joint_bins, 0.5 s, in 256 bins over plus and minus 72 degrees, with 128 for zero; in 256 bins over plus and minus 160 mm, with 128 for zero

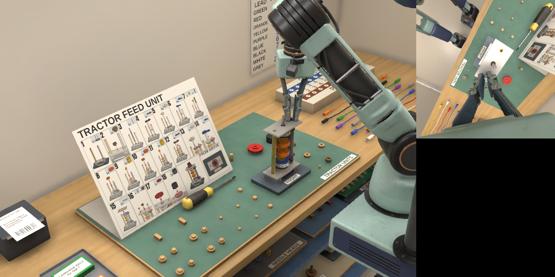R joints -46 41 -85 115 46 69 166, 420 -119 1010, 1 1 -100, 69 72 1, 9. Torso joints 353. Base. Camera -379 981 1748, 62 -60 -52, -71 -70 -4

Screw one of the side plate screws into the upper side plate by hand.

129 124 131 128 124 125 115 45 128 128 128 128
